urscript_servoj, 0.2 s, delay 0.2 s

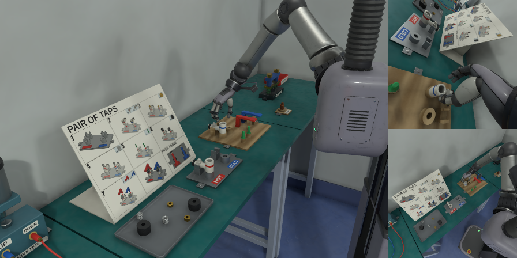R joints 147 39 -26 102 -137 36 58, 433 -354 98, 0 0 -100, 75 66 0, 42, tips 12 12 105, 20 67 105, 5 67 105, -8 34 56. Torso joints 768. Base. Camera 228 861 639, 23 -87 -43, -97 -25 -3
servoj([2.5737, 0.6736, -0.4617, 1.7725, -2.3974, 0.6290, 1.0122])
rq_move(123)
set_thumb([0.012, 0.012, 0.105])
set_index([0.020, 0.067, 0.105])
set_middle([0.005, 0.067, 0.105])
set_ring([-0.008, 0.034, 0.056])
set_torso([0.768])
set_base([0.000, 0.000, 0.0000])

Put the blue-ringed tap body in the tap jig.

servoj([2.5143, 0.7216, -0.4259, 1.7507, -2.3848, 0.5983, 0.9678])
rq_move(122)
set_thumb([0.013, 0.012, 0.105])
set_base([0.000, 0.000, -0.0001])
